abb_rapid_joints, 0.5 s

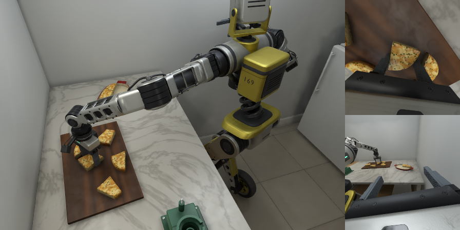R joints -10 48 35 134 -51 66 -51, 314 -199 289, 31 95 -7, 94 -30 17, 110. L joints 56 110 -88 76 -70 65 64, 174 686 32, 0 0 -100, 98 22 0, 63. Torso joints 356. Base. Camera -505 843 760, 59 -50 -64, -64 -77 0
T_ROB_R: MoveAbsJ [-9.7,47.8,34.9,134.4,-51.5,66.0,-50.7], vmax, fine, tool0;
T_ROB_R: g_MoveTo 110.0;
T_ROB_L: MoveAbsJ [56.0,110.4,-87.6,76.3,-70.4,64.6,64.3], vmax, fine, tool0;
T_ROB_L: g_MoveTo 62.7;
Set_torso [356.2];
Set_base [0.0,0.0,0.0];

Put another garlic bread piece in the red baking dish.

T_ROB_L: g_MoveTo 54.2;
